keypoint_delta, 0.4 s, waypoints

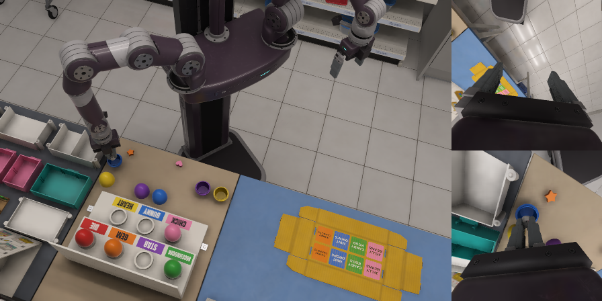R -388 1327 730, 1 100 0, 95 -1 30, 13. L 418 981 872, 0 100 0, 85 0 52, 94. Base. Camera 1405, 3 87 49, 100 -3 0

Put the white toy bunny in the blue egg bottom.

R501503500505500502495500499 L500500500500500500500500500 B500500500
